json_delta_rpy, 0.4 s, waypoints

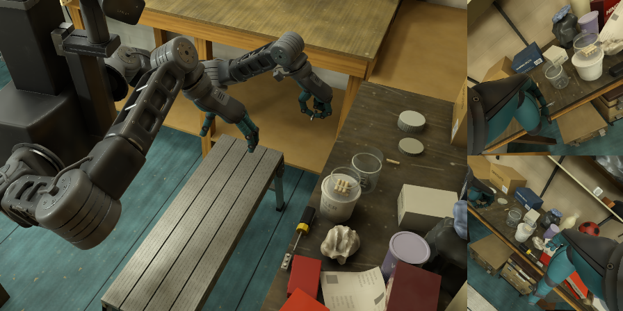R 438 -8 1164, 0 0 -100, 100 0 0, 96, tips 15 -12 123, 21 106 124, 4 106 125, -13 107 122. L 612 305 1009, -1 0 -100, -99 12 1, 0, tips 18 -37 106, 19 -56 107, 6 -44 66, -10 -41 59. Base. Camera 640 -724 1832, -18 69 -70, 97 25 0

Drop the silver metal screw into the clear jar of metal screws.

{"right": {"position": {"x": 0.0, "y": -0.2, "z": 0.0}}, "left": {"position": {"x": 89.7, "y": -40.0, "z": 10.4}, "rotation": {"roll": 0.0, "pitch": -0.4, "yaw": 0.0}, "thumb": {"thumb_x": 0.2, "thumb_y": -1.8, "thumb_z": -1.7}, "index": {"index_x": 0.6, "index_y": 2.0, "index_z": -1.3}, "middle": {"middle_x": 0.0, "middle_y": -0.1, "middle_z": 0.0}, "ring": {"ring_x": 0.0, "ring_y": 0.2, "ring_z": 0.1}}}
